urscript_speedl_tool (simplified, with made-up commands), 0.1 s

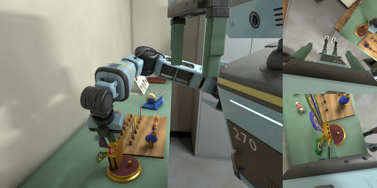R -108 347 609, 9 87 48, 98 0 -18, 3. L 79 39 306, 0 100 0, -20 0 98, 110. Base. Camera 525, 0 28 96, 100 1 0

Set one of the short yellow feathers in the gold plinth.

right: speedl(in_tool([0.001, 0.008, 0.027, 0.00, 0.00, 0.00]), a=5)
right: rq_move(255)
left: speedl(in_tool([0.000, 0.000, 0.000, 0.00, 0.00, 0.00]), a=5)
left: rq_move(0)
set_base([0.000, 0.000, 0.00])
